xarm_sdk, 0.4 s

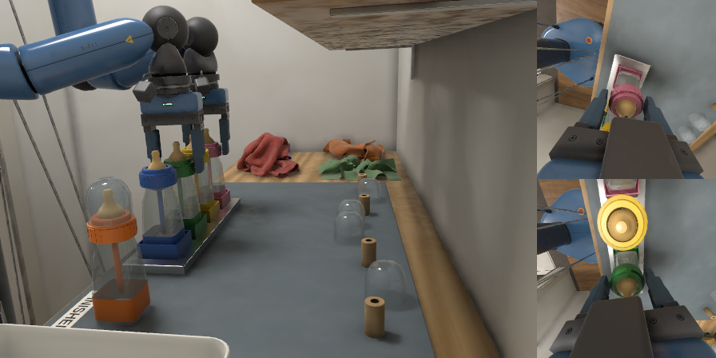R 406 -42 149, 0 0 -100, 99 12 0, 64. L 407 126 147, 0 0 -100, 99 12 0, 64. Base. Camera 700 -765 306, -18 95 -24, 98 17 -5
right.set_servo_cartesian([406.2, -41.7, 148.5, -180.0, 0.0, 96.8])
right.set_gripper_position(583)
left.set_servo_cartesian([406.6, 126.2, 147.4, -179.8, -0.2, 97.1])
left.set_gripper_position(581)
base.move(0.0, 0.0, 0.0)

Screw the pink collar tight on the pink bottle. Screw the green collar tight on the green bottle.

right.set_servo_cartesian([406.5, -41.6, 148.6, -179.9, 0.0, 130.3])
left.set_servo_cartesian([406.2, 126.2, 148.0, -180.0, -0.1, 130.5])
base.move(0.1, -0.1, 0.0)
